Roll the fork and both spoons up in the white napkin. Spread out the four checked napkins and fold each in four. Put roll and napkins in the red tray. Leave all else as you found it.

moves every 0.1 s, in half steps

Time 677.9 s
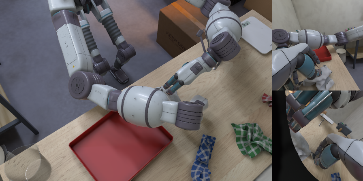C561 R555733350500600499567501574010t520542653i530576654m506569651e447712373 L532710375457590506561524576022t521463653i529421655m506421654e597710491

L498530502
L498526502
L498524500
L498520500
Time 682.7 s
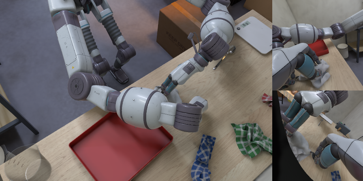C561 R555733348500600501569500573005t521546652i530575654m506570651e446712373 L531722380466594498563525574022t521463653i529421655m506421654e600715499

R497508494t501501500m500503503 L500510500496500496500
R498508496500502502500t501502499i500496499 L500506500496500496500
R498508496t501503499
Rt500503499i500496499
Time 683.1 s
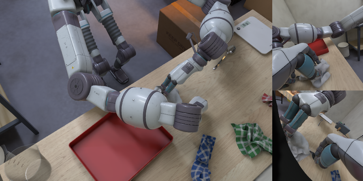C561 R554732348500600500569500572002t522549651i530573654m506570652e446712372 L531723380468595496564524573022t521463653i529421655m506421654e601714501

Rt500503499m500502501
Rt500503499i500495498m500501501 Lm500500501
R500502498500500500500t500503499i500495498
Rt500504499i500494498
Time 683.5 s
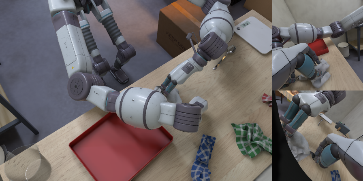C561 R554732348500600500569500572000t522551650i530570653m506570653e445712372 L531723380468595496564524573022t521463653i529421655m506420655e601714501

R500502500m500501501
Rt501504499i500496499m500499500 L500500500m500500499
Rt501505499i500495499m500498500
Rt500501500i500498500m500499500
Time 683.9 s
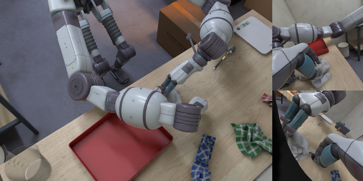C561 R554732348500600500569500572000t522553650i530568653m506569653e445712372 L531723380468595496564524573022t521463653i529421655m506421654e601714501

Rt499492503i500504502m499502502
R500504500t499496503i500501502m499499502
R500506502i500499501m500497501
R500510504t500500501i500495500m500495500
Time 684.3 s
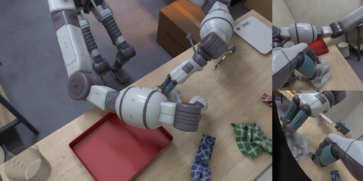C561 R554732348500600500569500572000t521550653i530569655m506568655e445712372 L531723380468595496564524573022t521463653i529421655m506421654e601714501

R500502498t501501500i500497499m500498499
Rt502515495i500489496m500495497
Rt504526489i499482492m501491495
Rt504530486i499480491m501490496
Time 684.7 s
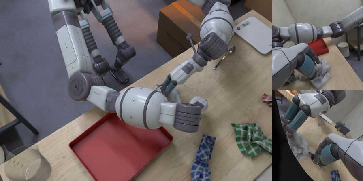C561 R554732348500600500569500572000t521554651i530566654m506563652e446712372 L531723380468595496564524573022t521463653i529421655m506421654e601714501

hold
hold
L500500500
R500502498t504520490i493488494m500493496
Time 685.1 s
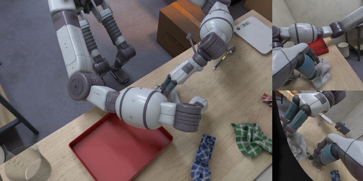C561 R554732348500600500569500572000t521559650i536561653m506563653e445712372 L531723380468595496564524573022t521463653i529421655m506421654e601714501

R500508498t502513494i494493497m500496498
R500512500t502506497i496496498m500498499
R500514500t502499500i499499500m500501501
R500516500t501493501i500503501m499503501
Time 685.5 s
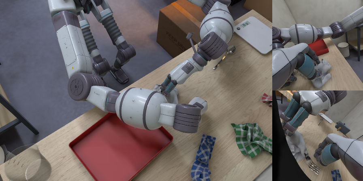C561 R554733348500600500569500572000t519557650i531563654m505564653e445713372 L531723380468595496564524573022t521463653i529421655m506421654e601714501

R500520500t501493501
R500526498t501494501i501504502m499503502
R500532498t501495501i501505502
R498538498m499504502
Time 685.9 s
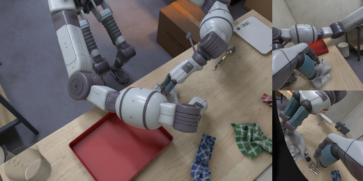C561 R555734348501600500569499572000t518554650i531561653m505563653e446713373 L531723380468595496564525573022t521463653i529421655m506421654e601714501

R498544496t501496501i502507502
R498548496
Rt500496501i502508503m499505503
Rt502509497i501500500m500501501
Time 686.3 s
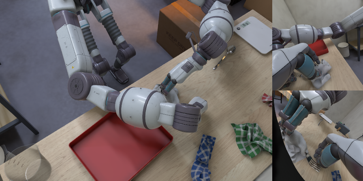C561 R555734348501600500570499572000t518553649i532560652m505563652e446714373 L531722380468595496564525573022t521463653i529421655m506421654e601714501

Rt504521491i500492496m500496498
Rt506526489i499488494m501494498
R495548493m501494498
R495550493i496492496
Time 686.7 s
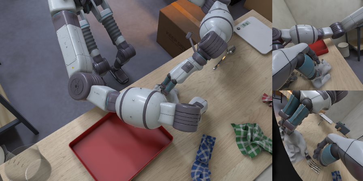C561 R555734349502600500569499572000t520561647i534555649m504562651e446714373 L531723380468595496564525573022t521463653i529421655m506421654e601714501

R495552493i496495498m502494499
R495554493t504518492i495494498
R497554492t505518492i496493497
Ri497491496
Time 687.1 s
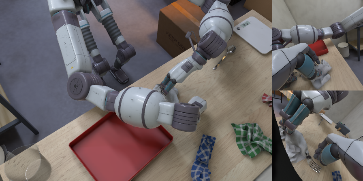C561 R554734349502600500569499572000t519563648i532557651m505563652e445714373 L530722381469595495564525573022t521463653i529421655m506421654e600714501

R501558490t506519492i497489495m502492498
Ri497490495
hold
R501558492i499488494
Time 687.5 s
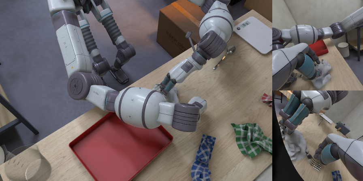C561 R554734349502600500569499572000t519564648i531558651m505563652e445714373 L530722381469595496564525573022t521463653i529421655m506421654e601714501

Rm502492497
Rt506518491
Ri497490495
hold
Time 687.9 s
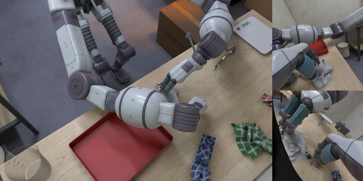C561 R555734349502600500569499572000t520564648i533557650m506563652e445714373 L531722381468595496564525573022t521463653i529421655m506421654e601714501

hold
hold
hold
hold
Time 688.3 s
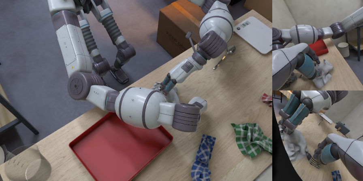C561 R555734348502600500569499572000t520564648i533557650m506563652e445714373 L531722381468595496564525573022t521463653i529421655m506421654e601714501

Rt505517491i496491496
hold
Rt505518491i497490495
Ri498489494
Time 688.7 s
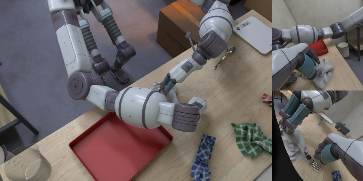C561 R554734349502600500569499572000t520564648i532557650m506564651e445714373 L530722381469595495564525573022t521463653i529421655m506421654e601714501

Ri498489495
hold
Rt505517491i496491496
Ri495494497
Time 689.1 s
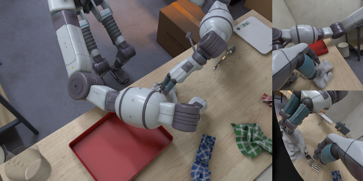C561 R554734349502600500569499572000t520565648i532556650m506564651e445714373 L530722381469595495564525573022t521463653i529421655m506421654e601714501

Ri496492496
Ri498490495
hold
hold
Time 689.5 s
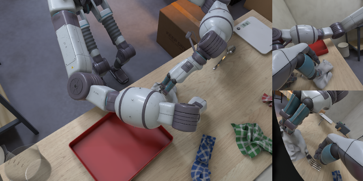C561 R554734349501600500569499572000t519565648i530556650m505564651e445714373 L530722381469595495564525573022t521463653i529421655m506421654e601714501

hold
hold
hold
hold
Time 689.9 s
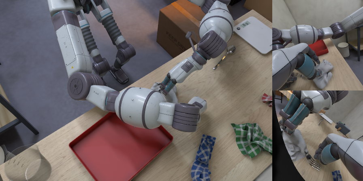C561 R554734349501600500569499572000t519565648i530556650m505564651e445714373 L530722381469595495564525573022t521463653i529421655m506421654e601714501

hold
hold
hold
hold
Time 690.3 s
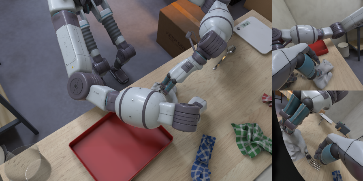C561 R554734349501600500569499572000t519565648i530556650m505564651e445714373 L530722381469595495564525573022t521463653i529421655m506421654e601714501

hold
hold
hold
hold
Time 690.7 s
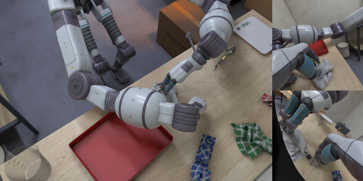C561 R554734349501600500569499572000t519565648i530556650m505564651e445714373 L530722381469595495564525573022t521463653i529421655m506421654e601714501

hold
hold
hold
hold
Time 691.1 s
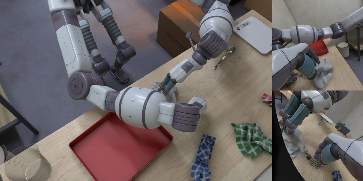C561 R554734349501600500569499572000t519565648i530556650m505564651e445714373 L530722381469595495564525573022t521463653i529421655m506421654e601714501

hold
hold
hold
hold
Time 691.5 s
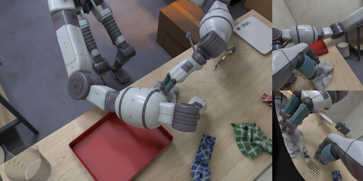C561 R554734349501600500569499572000t519565648i530556650m505564651e445714373 L530722381469595495564525573022t521463653i529421655m506421654e601714501

hold
hold
hold
hold
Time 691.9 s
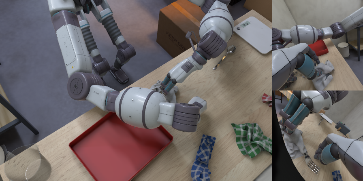C561 R554734349501600500569499572000t519565648i530556650m505564651e445714373 L530722381469595495564525573022t521463653i529421655m506421654e601714501

hold
hold
hold
hold
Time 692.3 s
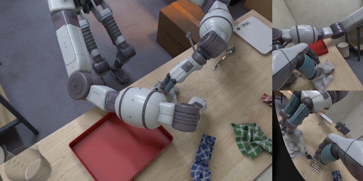C561 R554734349501600500569499572000t519565648i530556650m505564651e445714373 L530722381469595495564525573022t521463653i529421655m506421654e601714501

hold
hold
hold
hold
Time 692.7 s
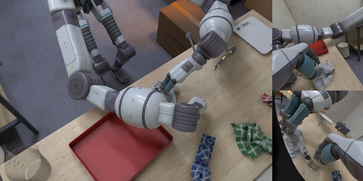C561 R554734349501600500569499572000t519565648i530556650m505564651e445714373 L530722381469595495564525573022t521463653i529421655m506421654e601714501

hold
hold
Rt506516492
hold
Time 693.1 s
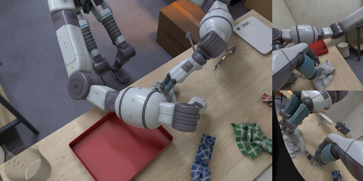C561 R554734349501600500569499572000t519565648i530556650m505564651e445714373 L530722381469595495564525573022t521463653i529421655m506421654e601714501

hold
hold
hold
hold
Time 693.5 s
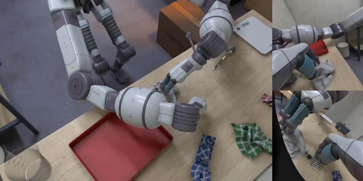C561 R554734349501600500569499572000t519565648i530556650m505564651e445714373 L530722381469595495564525573022t521463653i529421655m506421654e601714501

hold
hold
hold
hold
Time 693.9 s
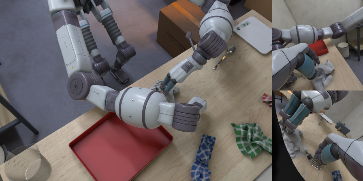C561 R554734349501600500569499572000t519565648i530556650m505564651e445714373 L530722381469595495564525573022t521463653i529421655m506421654e601714501

hold
hold
hold
hold
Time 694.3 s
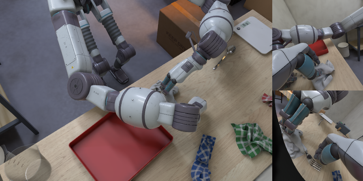C561 R554734349501600500569499572000t519565648i530556650m505564651e445714373 L530722381469595495564525573022t521463653i529421655m506421654e601714501

hold
hold
hold
hold
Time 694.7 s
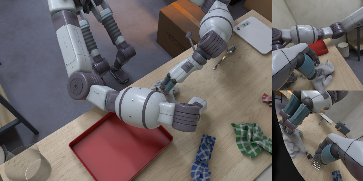C561 R554734349501600500569499572000t519565648i530556650m505564651e445714373 L530722381469595495564525573022t521463653i529421655m506421654e601714501

hold
hold
hold
hold
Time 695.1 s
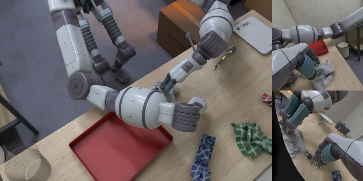C561 R554734349501600500569499572000t519565648i530556650m505564651e445714373 L530722381469595496564525573022t521463653i529421655m506421654e601714501

hold
hold
hold
hold
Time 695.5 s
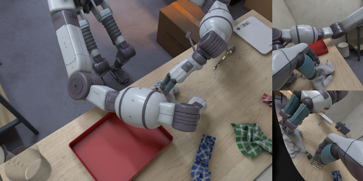C561 R554734349501600500569499572000t519565648i530556650m505564651e445714373 L530722381469595495564525573022t521463653i529421655m506421654e601714501

hold
hold
hold
hold
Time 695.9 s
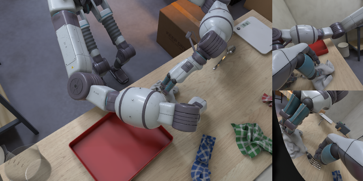C561 R554734349501600500569499572000t519565648i530556650m505564651e445714373 L530722381469595495564525573022t521463653i529421655m506421654e601714501

hold
hold
hold
hold
